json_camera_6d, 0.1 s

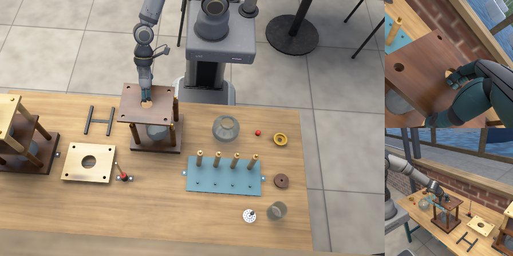R -161 -131 1123, -3 44 90, -7 90 -44, 52, tips 13 2 105, 18 66 105, 4 67 105. Base. Camera 1206, 3 -44 -90
{"arm": {"position": [-0.161, -0.131, 1.123], "rotation": [0.997, 0.072, -0.002, -0.066, 0.896, -0.438], "gripper": 0.052, "thumb": [0.013, 0.002, 0.105], "index": [0.018, 0.066, 0.105], "middle": [0.004, 0.067, 0.105]}, "base": [0.000, 0.000, 0.000]}

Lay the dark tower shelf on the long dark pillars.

{"arm": {"position": [-0.138, -0.123, 1.135], "rotation": [0.998, 0.070, -0.005, -0.065, 0.895, -0.441], "gripper": 0.037, "thumb": [0.016, 0.040, 0.099], "index": [0.017, 0.042, 0.099], "middle": [0.004, 0.053, 0.101]}, "base": [0.000, 0.000, 0.000]}
